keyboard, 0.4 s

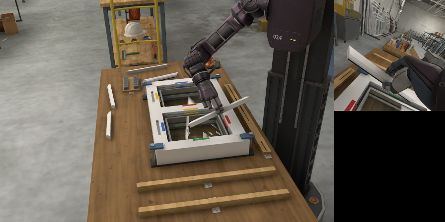R 150 671 1094, 35 93 -14, 7 -17 -98, 13, tips 12 25 104, 20 50 105, 6 51 105, -9 36 47, -18 35 43. Base. Camera 1675, -3 52 85, 100 5 0

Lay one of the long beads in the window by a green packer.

> a54 f1 s2 k1 j10 x13
